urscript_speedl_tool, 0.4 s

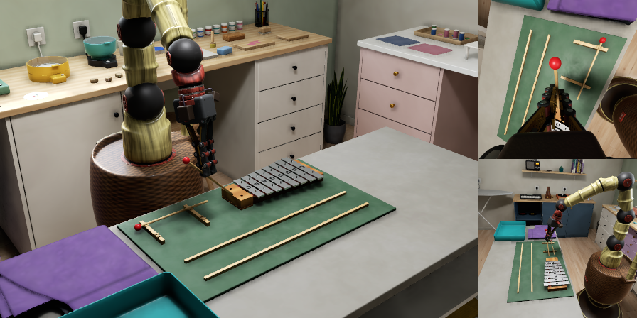R -89 638 1270, 16 95 -25, -83 27 49, 5. Base. Camera 789, -1 44 90, 100 1 0

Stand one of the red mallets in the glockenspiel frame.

speedl(in_tool([-0.118, -0.059, -0.063, -0.08, 0.91, -0.58]), a=5)
rq_move(255)
set_base([0.000, 0.000, 0.000])
